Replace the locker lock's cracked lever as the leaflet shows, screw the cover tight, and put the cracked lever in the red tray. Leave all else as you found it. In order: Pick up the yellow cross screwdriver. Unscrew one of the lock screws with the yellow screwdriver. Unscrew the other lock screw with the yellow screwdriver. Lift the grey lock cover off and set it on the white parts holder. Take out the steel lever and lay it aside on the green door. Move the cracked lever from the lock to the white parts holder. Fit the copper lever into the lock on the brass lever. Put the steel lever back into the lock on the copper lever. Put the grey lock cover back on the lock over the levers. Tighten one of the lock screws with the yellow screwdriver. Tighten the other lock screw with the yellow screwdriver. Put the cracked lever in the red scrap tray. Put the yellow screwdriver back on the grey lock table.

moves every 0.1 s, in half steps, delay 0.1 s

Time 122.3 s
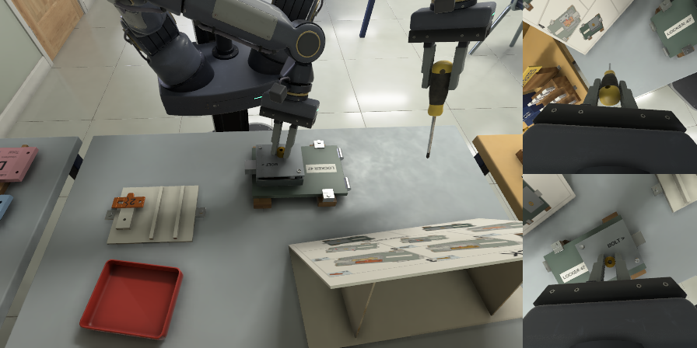C555 R507628355484590460407500537018e445544381 L580589363516592465425534557033e543518455

R500500500
R500500503
R498498506
R496498505
R495496504
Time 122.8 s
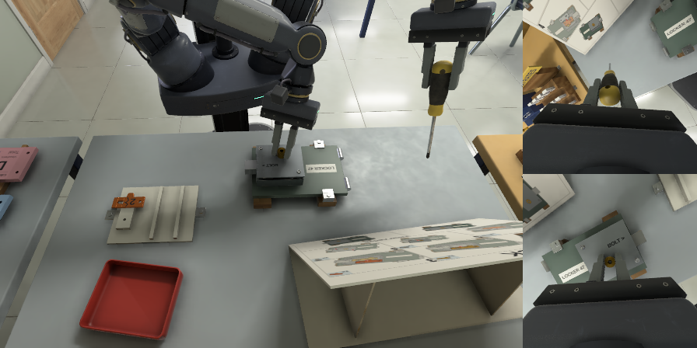C555 R508629355483591461407499537018e445544381 L580589363516592465425534557033e543518455

R494498498
R497498498
R500498497
R502498501
R502498504
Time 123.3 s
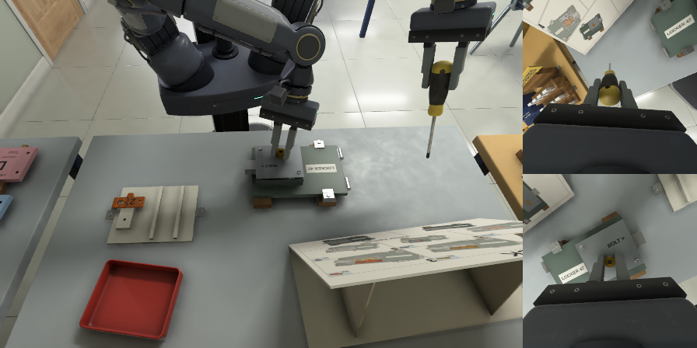C555 R507629355484591461407499537018e445544381 L580589363516592465425534557033e543518455

R501498506
R496498505e496504495
R493498503
R494498498
hold
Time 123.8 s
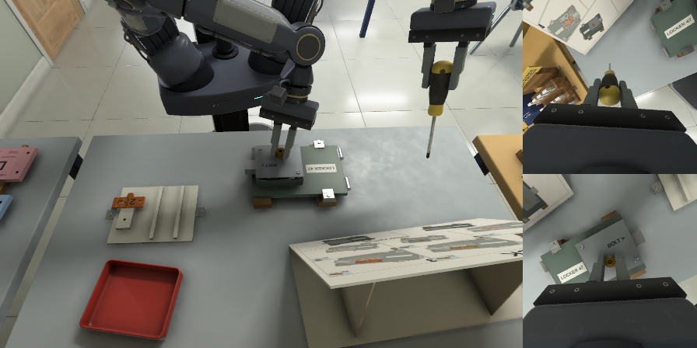C555 R507629355483591461407499537018e445545380 L580589363516592465425534557033e543518455

R501498498
hold
R500500503
R499502504
R499506504
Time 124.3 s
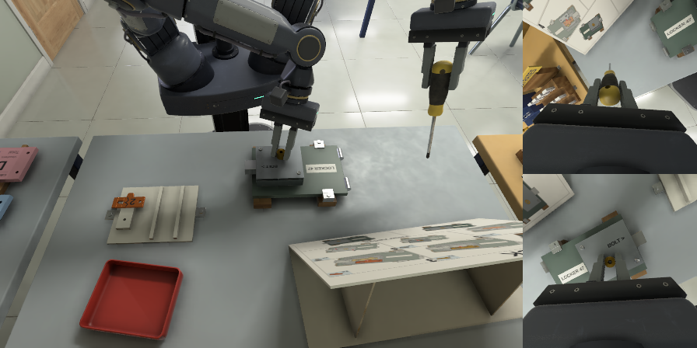C555 R507629355483591461407499537018e445545380 L580589363516592465425534557033e543518455

R499506502
R499504502
hold
hold
hold
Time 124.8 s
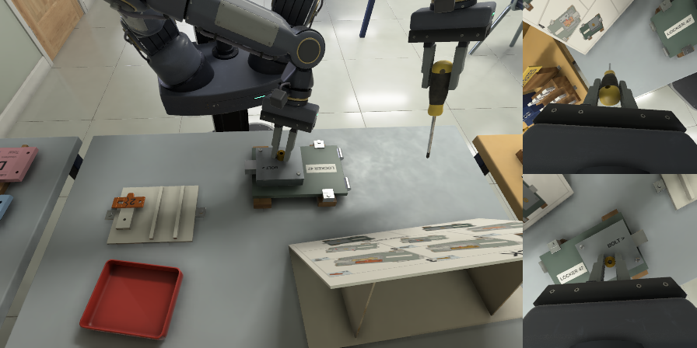C555 R507631355484590460407499537018e446545380 L580589363516592465425534557033e543518455

hold
R497502500500500500522
hold
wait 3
R499498502
R500486507
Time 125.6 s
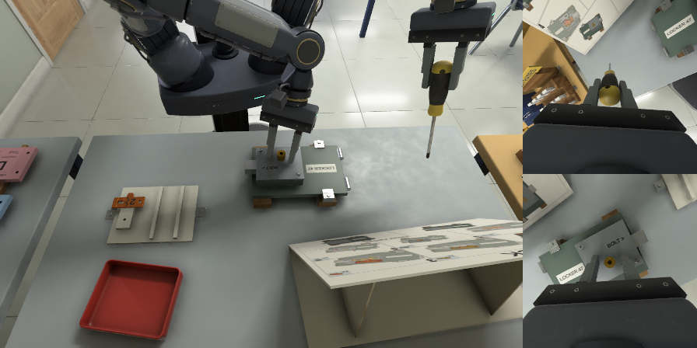C555 R507631355484590460407499537040e446546380 L580589363516592465425534557033e543518455

R503466517
R486458517500496500540 L483492503
R450468504500492500540 L459482502503500502500
R412484488500490500540 L430476501506500505500
R392496479501486498540 L407478502509500504500
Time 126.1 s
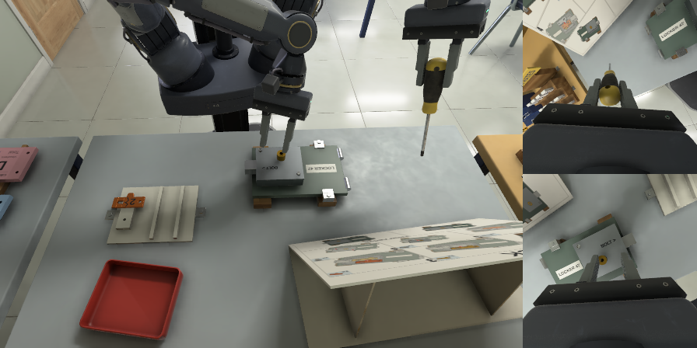C555 R501624357485590460406499533040e440541382 L575587363515593466425533557033e542518456

R384504476503484500540 L396484504509500504500
R380508475502484501537e390478527 L390490502511500505500
R378508474500486500500e395480536 L390492502513500507500
R381508473500486500500e403480549 L394492500513500507500
R382506476500484500500e412478557 L394494500511500508500
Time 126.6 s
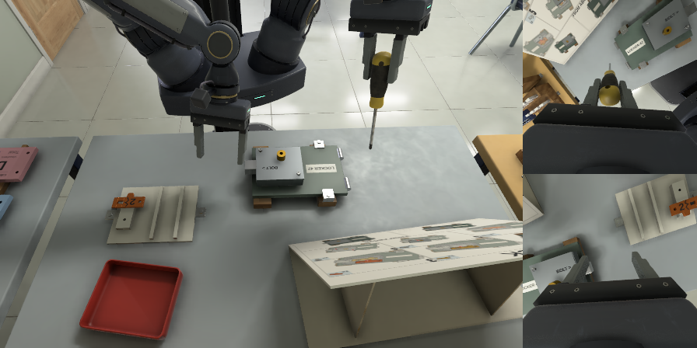C555 R472626350491591459402500520080e413534389 L548584363511596476423524560033e537517455

R380506475502484501500e422480564 L394496500511500508500
R383506475502486501500e435482566 L396494501513500507500
R383508475500486500500e446484567 L397494500513500507500
R384506476501486498500 L394494500511500508500
R390504478500486500500 L396496501511500508500
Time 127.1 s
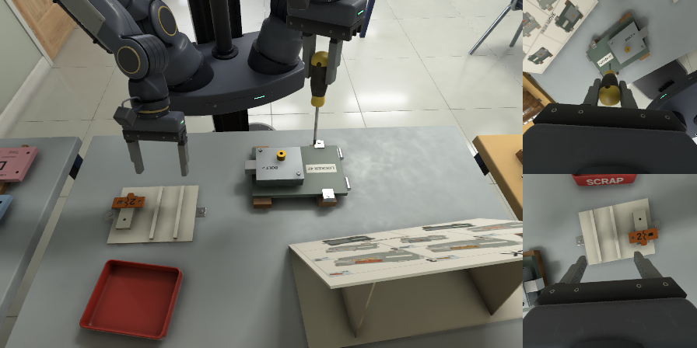C555 R444628344496591459400500508088e394529405 L524584362505599486422513561033e528517449

R408504481500488500500 L406502501511500505500
R429504486500490500500 L413506501511502505500
R459500492500494500500 L433514501508500506500
R484498498 L454522499506500505500
L474520499505500504500
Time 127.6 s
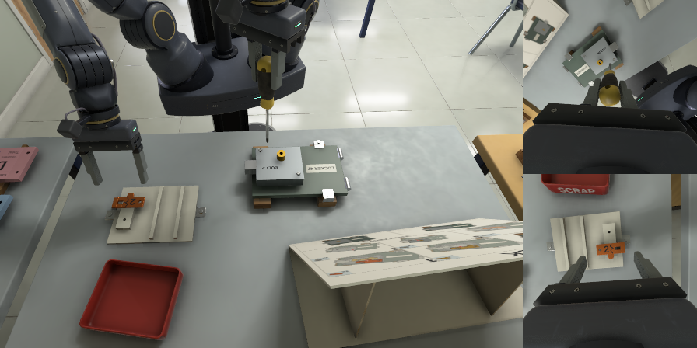C555 R422629339501591459400500498088e388527415 L500585362500600495422503562033e518519441

L488510499
hold
hold
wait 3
L505498504
R503498502
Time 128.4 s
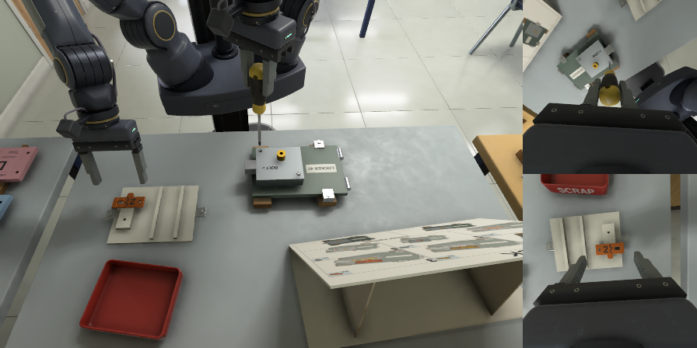C555 R422629339501591459400500498088e388527415 L496588362499600498422500562033e516520439

L505498504
hold
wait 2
L502508501
L502518501
L500522503
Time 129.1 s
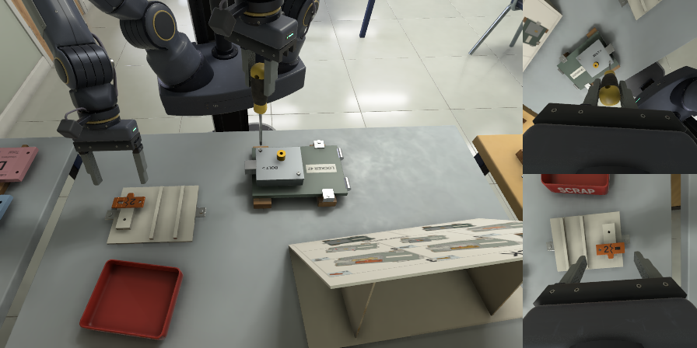C555 R422629339501591459400500498088e388527415 L497588362499600497422500562033e516520439

L500520503499506502500
L502512501499546502500
L503504502500590500500
L503504500500616500500
L503504500500620500500
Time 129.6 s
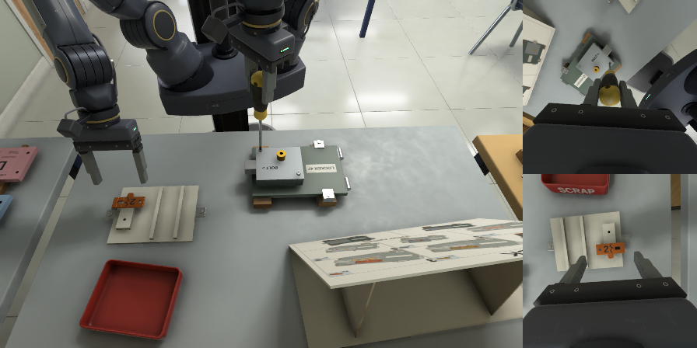C555 R422629339501591459400500498088e388527415 L497592362498600498445500584033e519521438

L503504500500622500500
L502504501500622500500
L502504501500624500500
L502504501500622500500
L502504501500620500500
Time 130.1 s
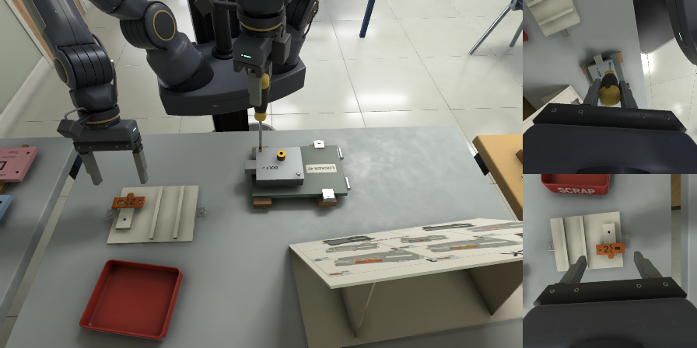C555 R422629339501591459400500498088e388527415 L497592361497600501548500588033e525522433

L499504502500622500500
L499504502500622500500
L500504503501622498500
L500504503500620500500
L500504503500622500500
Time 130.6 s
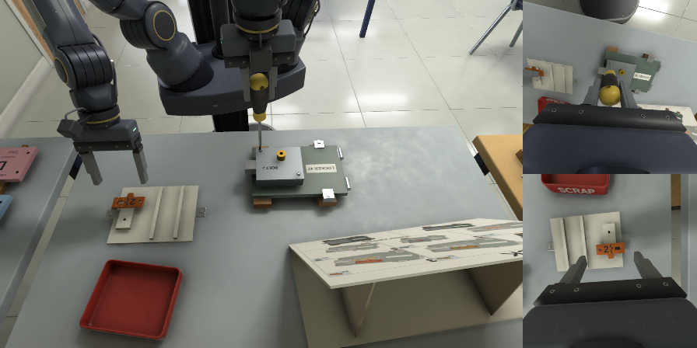C555 R422629339501591459400500498088e388527415 L496592361500600503600500501033e529525430

L500504503500624500500
L500504503500622500500
L501504506500620500500
L501504506500620500500
L502504504500620500500
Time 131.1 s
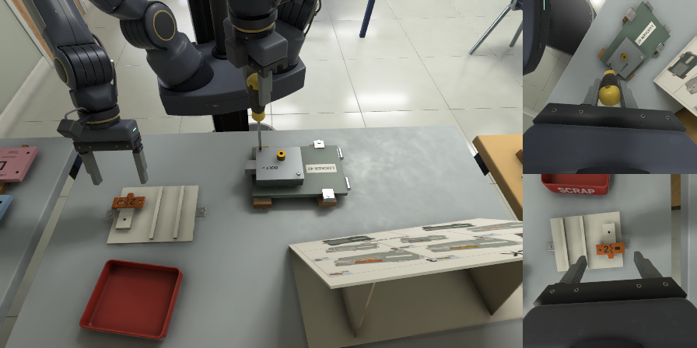C555 R422629339501591459400500498088e388527415 L496592361502600502557500418033e534527427

L502504504500620500500
L504504505500620500500
L504504505500622500500
L504504505500622500500
L504504505500614500500
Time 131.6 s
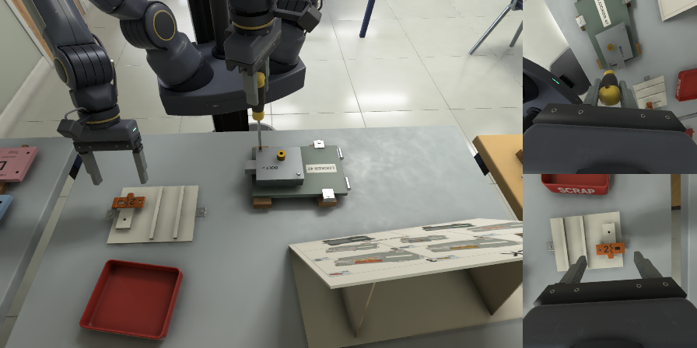C555 R422629339501591459400500498088e388527415 L496592362502600498447500415033e540529426

L503504502500572500500
L503504502500530500500
hold
hold
L500496503500494500500
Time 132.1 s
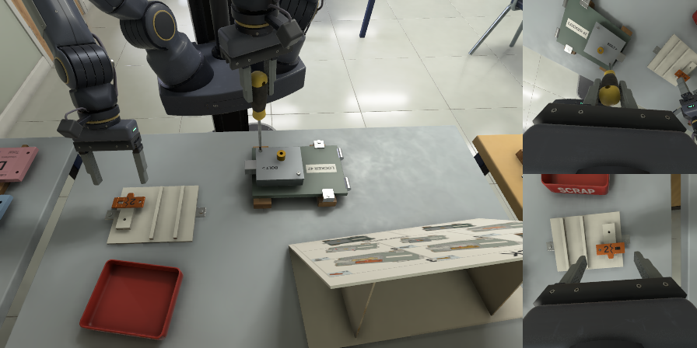C555 R422629339501591459400500498088e388527415 L496592362501600497411500455033e543530426

L500488503501478498500
L500486503501440498500
L499492502500402500500
L500496500498384499500
L500498500498380499500
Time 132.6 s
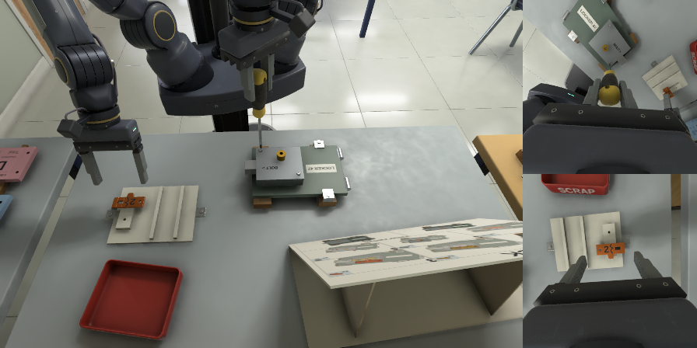C555 R422629339501591459400500498088e389527415 L496590362502600499436500424033e541529426

L500498500500378500500
L502498501500378500500
L503498500500376500500
L502498501500378500500
L502498501500378500500
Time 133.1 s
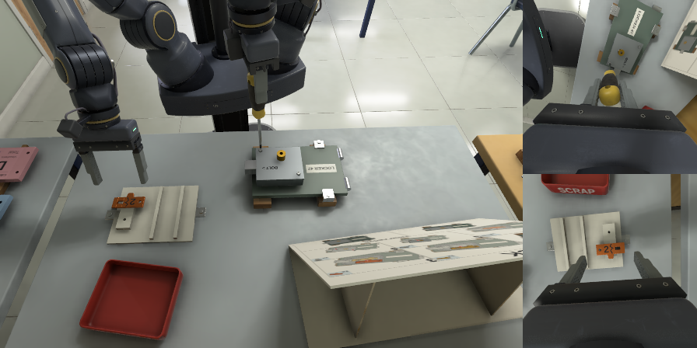C555 R422629339501591459400500498088e389527415 L496590361503600501538500407033e534526428

L502498501500378500500
L504498501500380500500
L504498501500376500500
L503498502500378500500
L503498502500378500500
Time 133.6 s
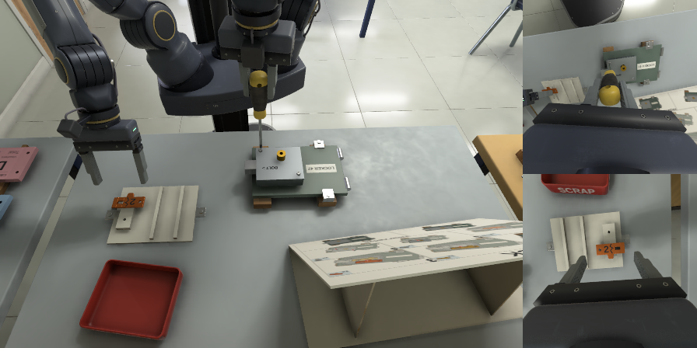C555 R422629339501591459400500498088e389527415 L496590361500600503600500491033e529525430

L502500504500378500500
L502500504500380500500
L502498504500376500500
L504496505500378500500
L502498504500378500500
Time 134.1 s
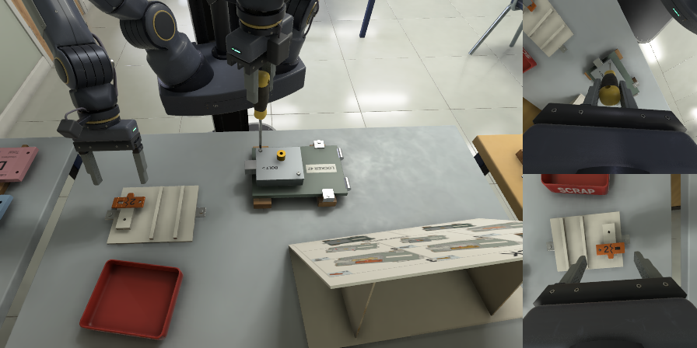C555 R422629339501591459400500498088e389527415 L497590361497600502554500584033e525522433

L501498506501376498500
L501498506501380498500
L499500504498386499500
L500508503498428499500
L500514503500478500500
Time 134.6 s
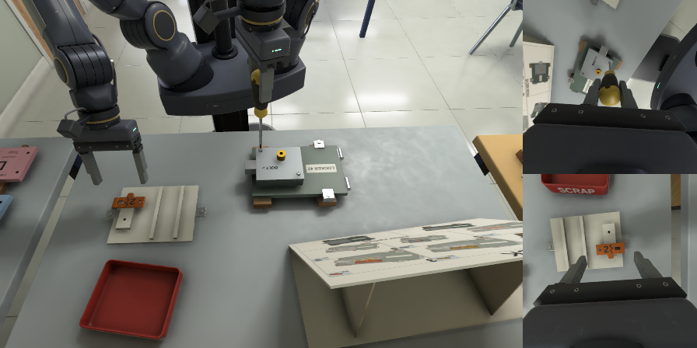C555 R422629339501591459400500498088e388527415 L497590362497600499460500592033e519521437

L504512501500544500500
L503506502500594500500
L503504500500620500500
L503504500500626500500
L503504500500626500500
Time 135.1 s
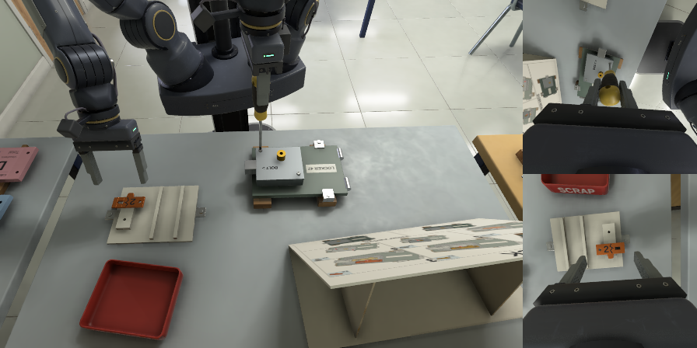C555 R422629339501591459400500498088e388527415 L497592361497600499491500600033e521521436

L502504501500626500500
L500504500500628500500
L500504500500626500500
L500504503500626500500
L500504503500628500500
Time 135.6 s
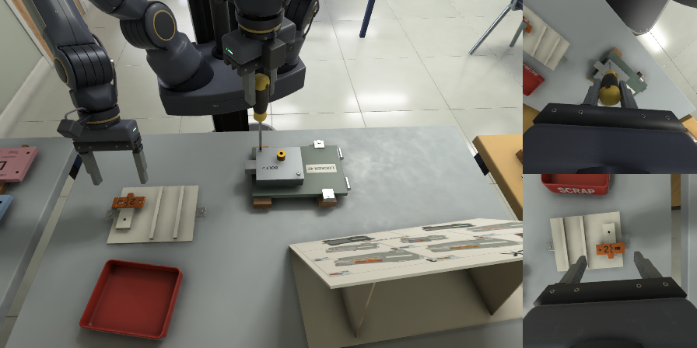C555 R422629339501591459400500498088e388527415 L497592361498600502585500553033e527523431

L500504503500628500500
L500504503500628500500
L500504503500628500500
L500504503501624498500
L499504504500626500500
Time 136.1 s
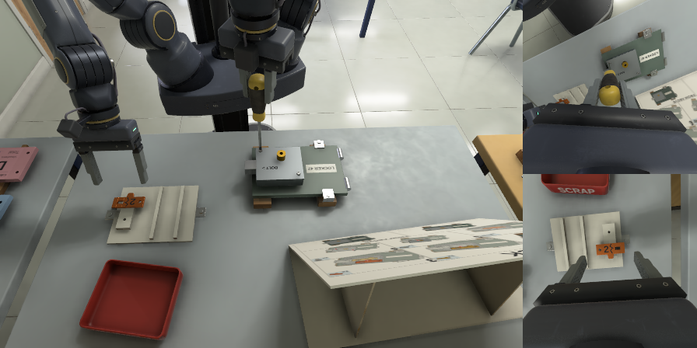C555 R422629339501591459400500498088e388527415 L496592361501600502585500447033e532526428

L501504506500628500500
L504504505500628500500
L504504505500628500500
L504504505500628500500
L504504505500624500500
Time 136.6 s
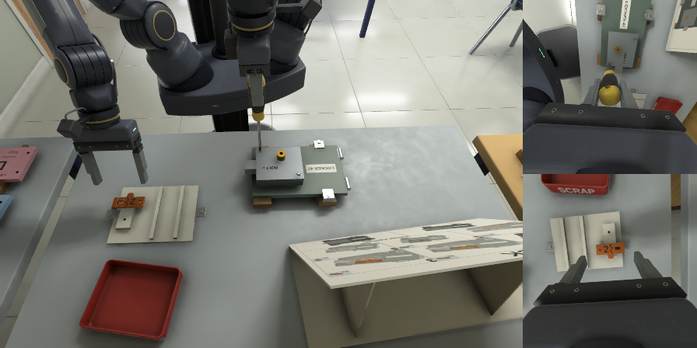C555 R422629339501591459400500498088e388527415 L496592361503600500489500401033e537527427

L504504505500628500500
L505504504500618500500
L503504502500578500500
hold
hold
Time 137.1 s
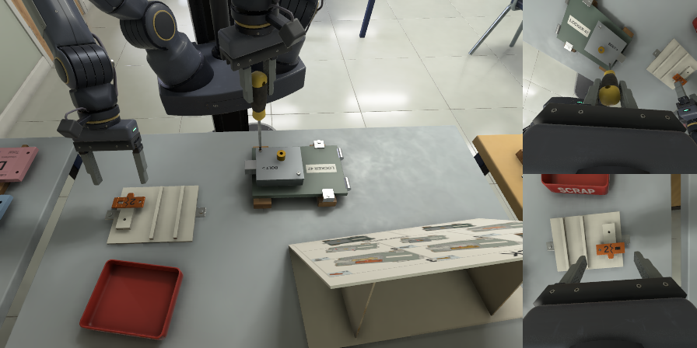C555 R422629339501591459400500498088e388527415 L496592362501600497412500453033e543530426

hold
L500496503500494500500
L500488503500480500500
L500486503500442500500
L502490501500402500500
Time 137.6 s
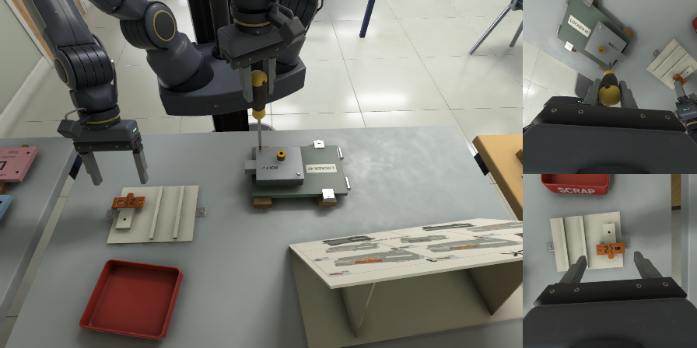C555 R422629339501591459400500498088e388527415 L496591362501600497416500445033e543529426

L500496500501382498500
L500498500501380498500
L500500500500376500500
L502498501498380499500
L502498501498376499500
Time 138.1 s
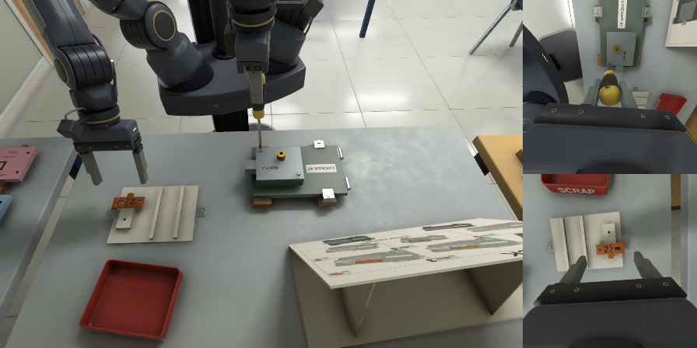C555 R422629339501591459400500498088e389527415 L496591361503600500494500400033e537527427

L500498500500380500500
L503498500500378500500
L503498500500378500500
L503498502500378500500
L503498502500376500500
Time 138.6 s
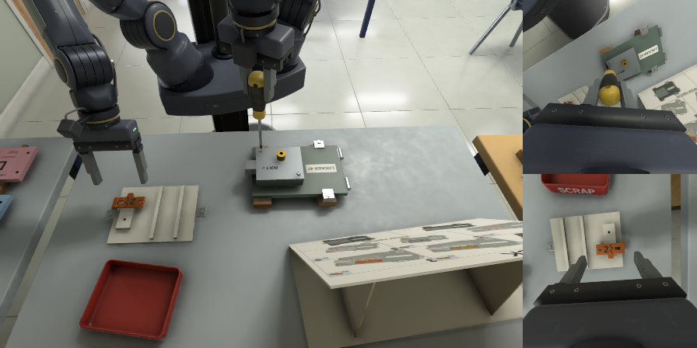C555 R422629339501591459400500498088e389527415 L496590361501600503591500460033e531525429

L503498502500378500500
L503498502500378500500
L504500505500378500500
L502500504500378500500
L502498504500380500500
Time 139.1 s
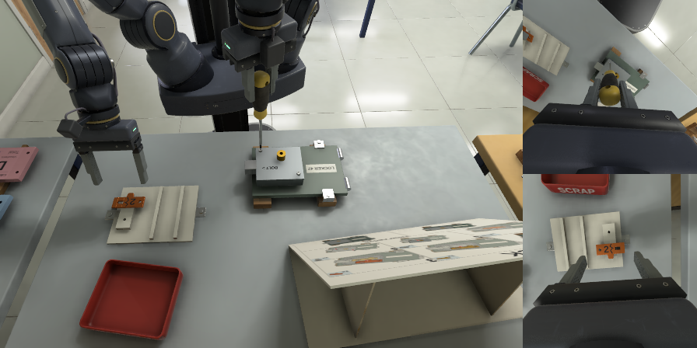C555 R422629339501591459400500498088e389527415 L497590361498600503584500554033e527523432

L502498504500378500500
L502498504498376499500
L502498504498378499500
L501498506500378500500
L501500506500388500500
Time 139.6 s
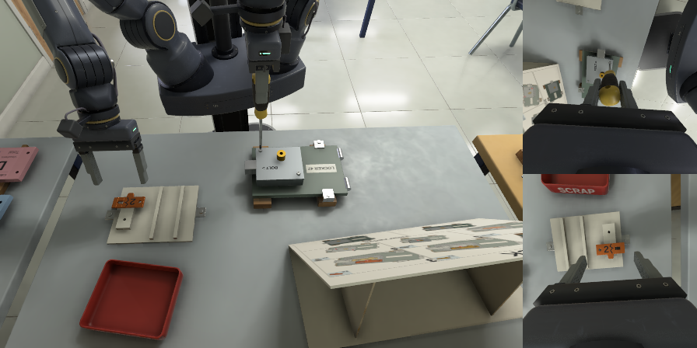C555 R422629339501591459400500498088e388527415 L497590361497600499481500598033e521521436

L502508504500424500500
L500514503500476500500
L502510501500544500500
L502504501500594500500
L503504500500620500500
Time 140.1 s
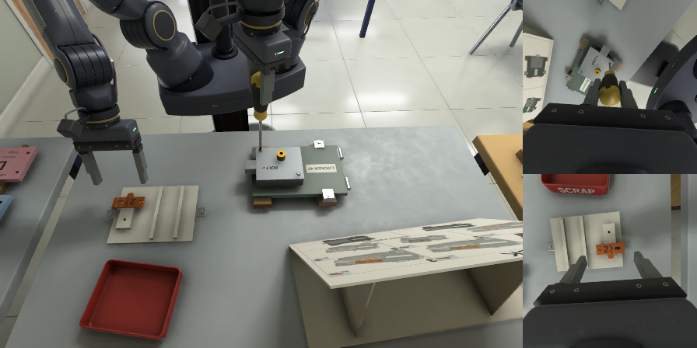C555 R422629339501591459400500498088e388527415 L497592361497600498460500592033e519521437

L503504500500626500500
L502504501500626500500
L502504501500626500500
L502504501500626500500
L500504500500626500500
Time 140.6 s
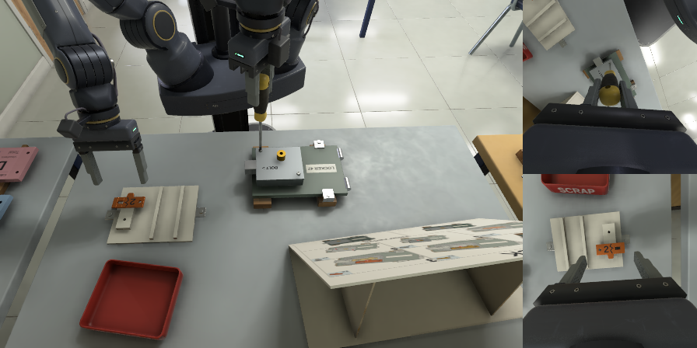C555 R422629339501591459400500498088e388527415 L497592361497600501563501577033e525522433

L499504502500626500500
L499504502501628498500
L500504503500628500500
L500504503500626500500
L500504503500626500500
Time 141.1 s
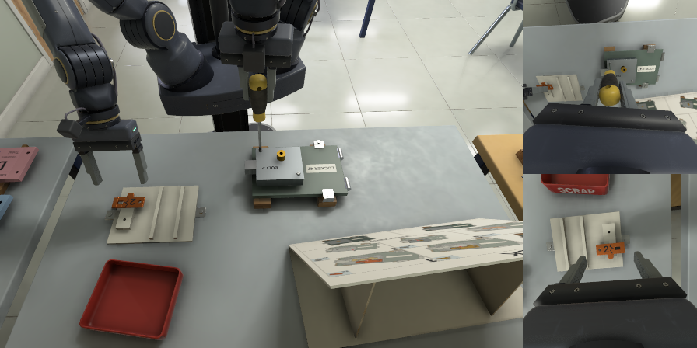C555 R422629339501591459400500498088e388527415 L496592361500600503599500489033e530525430

L500504503501626498500
L502504504500626500500
L502504504500628500500
L502504504500628500500
L502504504500626500500
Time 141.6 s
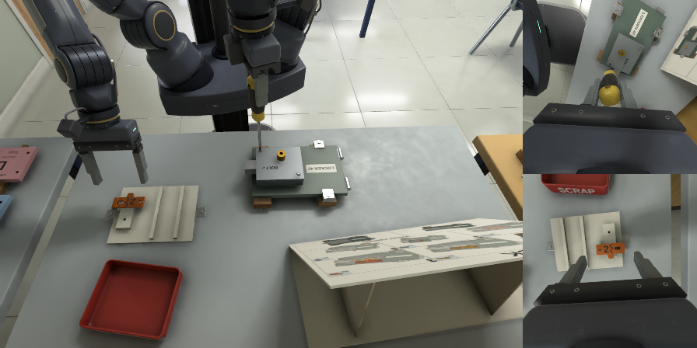C555 R422629339501591459400500498088e388527415 L496592361503600501523500403033e535527427

L504504505500628500500
L504504505500626500500
L504504505500626500500
L504504505500616500500e531516488
L505504504500576500500
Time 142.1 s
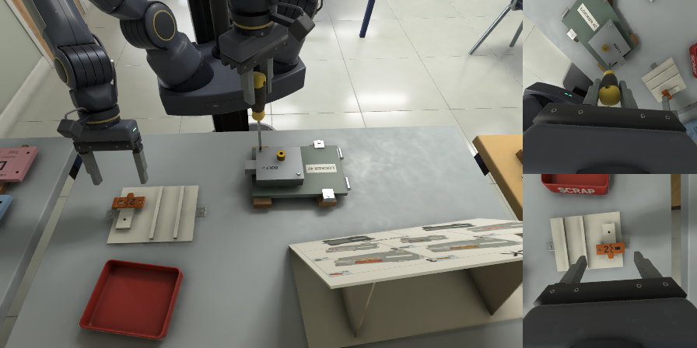C555 R422629339501591459400500498088e388527415 L496592362502600498430500428033e541529426

L503504502
hold
hold
L502496501500494500500
L502488501500480500500
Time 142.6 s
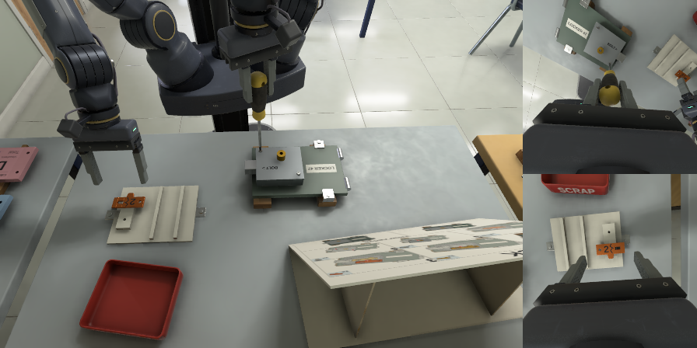C555 R422629339501591459400500498088e388527415 L496592362501600497411500454033e544530425

L502486501500442500500
L499492502498404499500
L499498502501384498500
L499498502500376500500
L502498501500378500500
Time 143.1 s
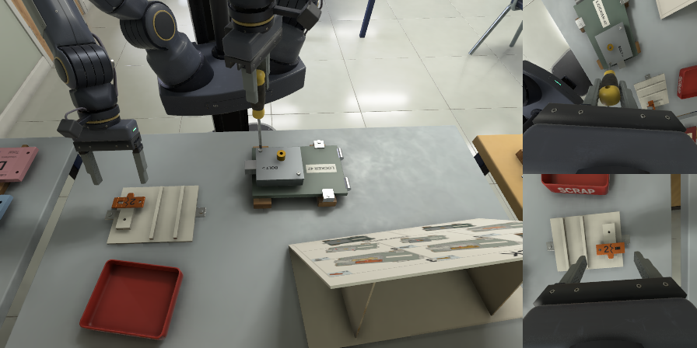C555 R422629339501591459400500498088e389527415 L496591361503600499462500407033e540528426

L502496501500378500500
L501498498500378500500
L503498500500378500500
L503498500500376500500
L503498502500378500500
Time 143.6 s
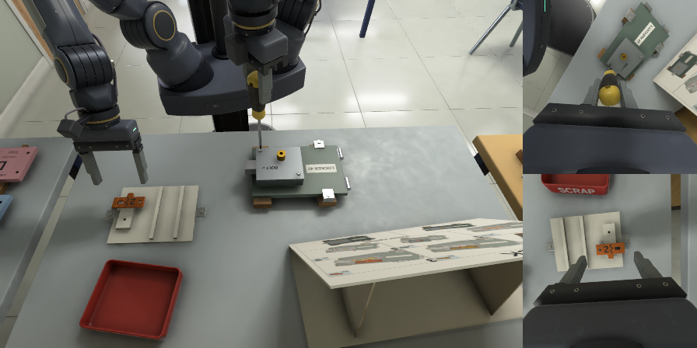C555 R422629339501591459400500498088e389527415 L496591361502600502566500425033e534526428

L502498501500380500500
L503498502500378500500
L503498502500378500500
L503500502501378498500
L503500502501380498500
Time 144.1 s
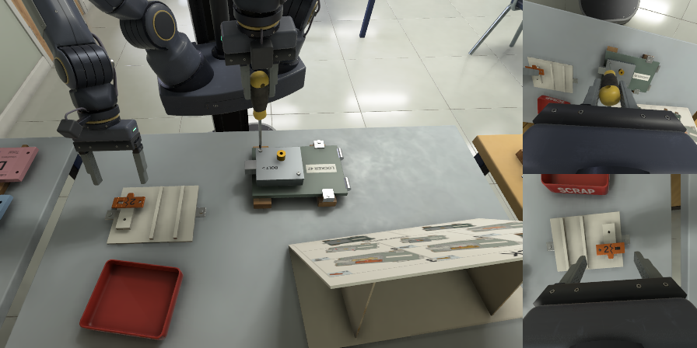C555 R422629339501591459400500498088e388527415 L496591361499600503599501513033e529524430

L502498504500378500500
L504498505498380499500
L504498505498376499500
L502498504500378500500
L501498506500378500500
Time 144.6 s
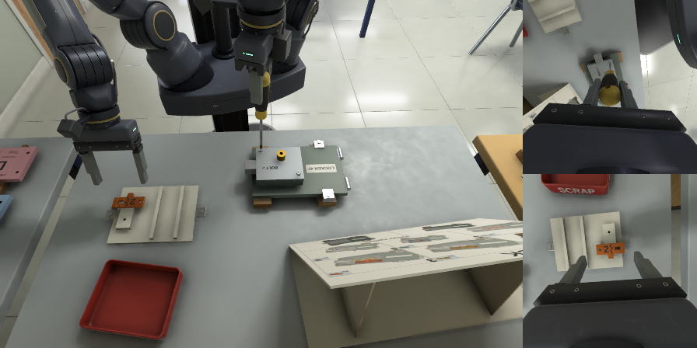C555 R422629339501591459400500498088e388527415 L497591361497600501524500597033e524522434

L499498504500378500500
L499498504498386499500
L500506503500426500500
L502514504500478500500
L503512502500546500500
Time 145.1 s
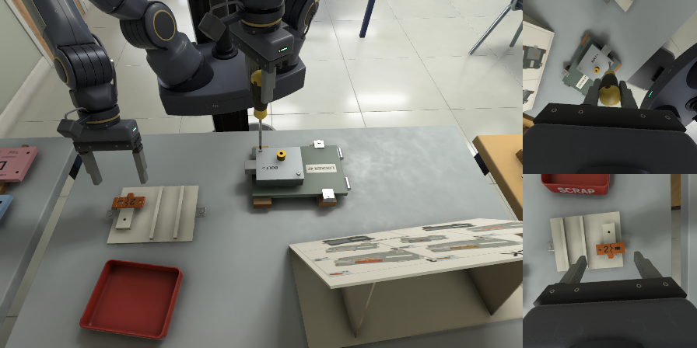C555 R422629339501591459400500498088e388527415 L497592362497600498441500581033e519521437

L502506501500596500500
L503504500500618500500
L503504500500626500500
L502504501500626500500
L502504501500626500500
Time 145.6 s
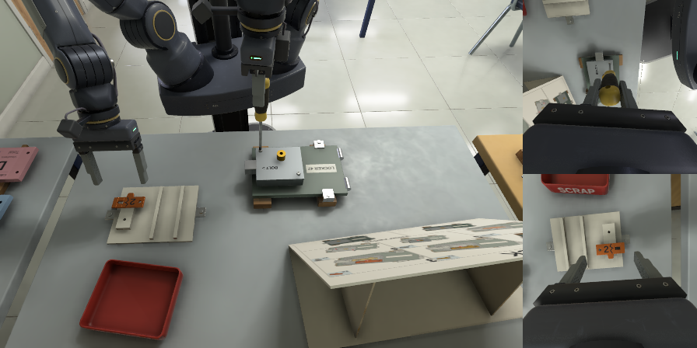C555 R422629339501591459400500498088e388527415 L497592361497600501525500597033e523522435

L502504501500624500500
L502504501500626500500
L500504503500624500500
L499504502500628500500
L499504502501626498500
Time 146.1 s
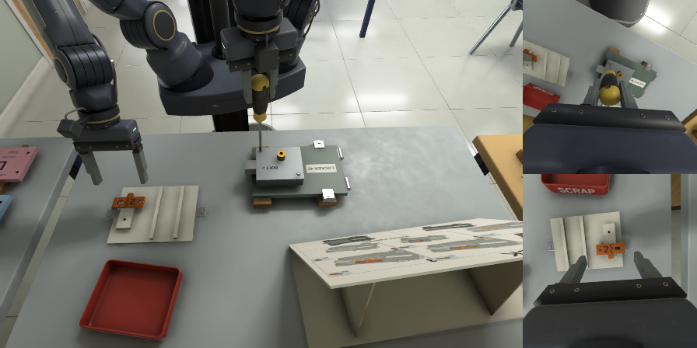C555 R422629339501591459400500498088e388527415 L496592361499600503598500522033e529524431

L500504503501626498500
L502504504500626500500
L502504504500626500500
L502504504500626500500
L502504504501628498500
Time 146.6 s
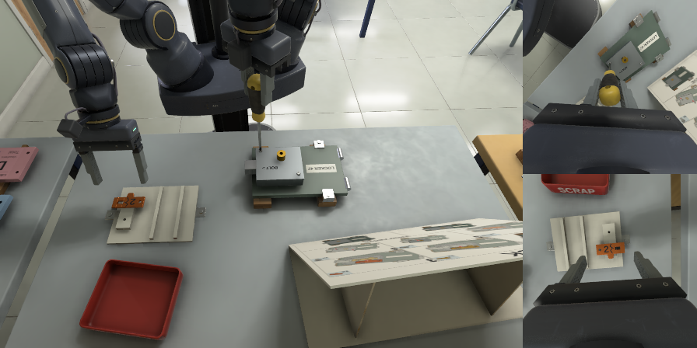C555 R422629339501591459400500498088e388527415 L496592361502600502564500423033e533526428

L502504504500628500500
L502504504500626500500
L504504505500628500500
L504504505500626500500
L504504505500624500500
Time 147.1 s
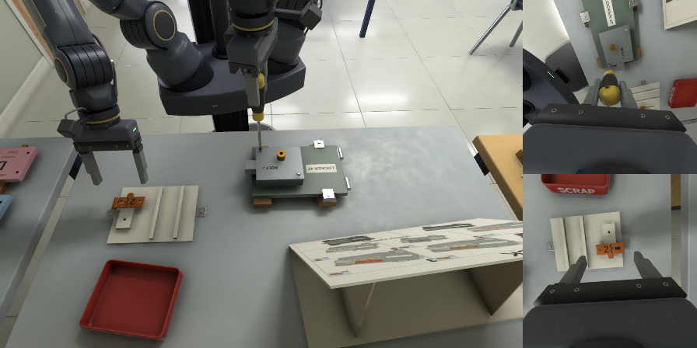C555 R422629339501591459400500498088e388527415 L496592361503600499459500409033e539528426

L504504505500620500500
L503504502500578500500
L503504502500530500500
hold
hold
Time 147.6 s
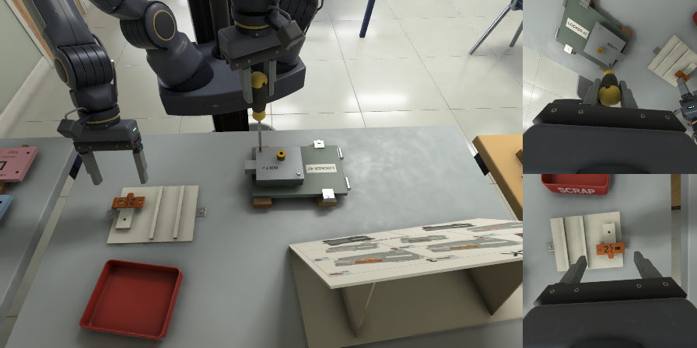C555 R422629339501591459400500498088e388527415 L496592362501600497411500454033e543530425

L500496503501494498500
L500488503501480498500
L500486503500442500500
L502492501498404499500
L500496500500382500500
